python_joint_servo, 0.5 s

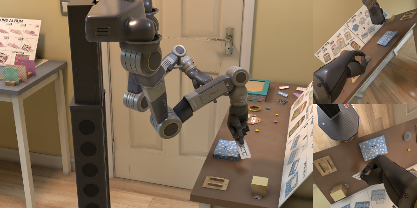R joints -49 30 29 89 -26 -112 -90, 430 -99 97, 21 -69 -69, -12 68 -72, 0, tips 15 40 124, 17 51 125, 6 45 65, -10 42 58, -22 41 52. L joints 32 -3 18 115 54 -104 -73, 345 277 108, 18 -16 -97, -74 63 -24, 0, tips 32 -78 94, 29 -110 122, 5 -40 64, -10 -38 58, -22 -38 54. Torso joints 630. Base. Camera 100 -1560 857, 2 92 -38, 100 -2 -1
right.servo_j([-0.860, 0.518, 0.507, 1.553, -0.445, -1.949, -1.574])
right.gripper.move(0.000)
right.move_thumb(0.015, 0.040, 0.124)
right.move_index(0.017, 0.051, 0.125)
right.move_middle(0.006, 0.045, 0.065)
right.move_ring(-0.010, 0.042, 0.058)
right.move_little(-0.022, 0.041, 0.052)
left.servo_j([0.559, -0.050, 0.310, 2.001, 0.945, -1.806, -1.267])
left.gripper.move(0.000)
left.move_thumb(0.032, -0.078, 0.094)
left.move_index(0.029, -0.110, 0.122)
left.move_middle(0.005, -0.040, 0.064)
left.move_ring(-0.010, -0.038, 0.058)
left.move_little(-0.022, -0.038, 0.054)
torso.move(0.630)
base.move(0.000, 0.000, 0.000)

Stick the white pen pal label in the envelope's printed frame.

right.servo_j([-0.930, 0.646, 0.534, 1.338, -0.514, -1.894, -1.118])
right.move_thumb(0.016, 0.047, 0.122)
right.move_index(0.018, 0.046, 0.123)
right.move_middle(0.006, 0.045, 0.064)
right.move_ring(-0.011, 0.043, 0.057)
right.move_little(-0.021, 0.041, 0.052)
left.gripper.move(0.001)
left.move_index(0.029, -0.110, 0.121)
